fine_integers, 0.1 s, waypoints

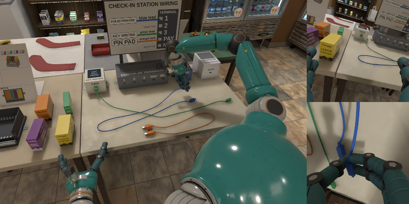R 503 -295 65, -36 -13 -92, 90 -32 -30, 4, tips 0 -24 150, 12 -5 138, -12 -1 142. L 434 330 139, 87 -48 -11, -45 -87 21, 126, tips 0 75 145, 12 -74 147, -12 -74 147. Base. Camera 7 422 721, 53 -52 -67, -68 -73 3
50348,-29525,6470,-23983,-17669,5715,421,0,-2390,14971,1152,-462,13813,-1151,-57,14154,43357,33025,13853,20226,-2983,17149,12610,0,7514,14544,1151,-7409,14653,-1152,-7409,14653,0,0,0

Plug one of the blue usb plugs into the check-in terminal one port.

52631,-26409,9168,-23870,-19858,2841,54,0,-919,14501,1151,-1692,12844,-1151,-1485,13281,43327,33052,13857,20223,-2986,17156,12610,0,7516,14544,1152,-7410,14652,-1151,-7410,14652,-20,-18,0
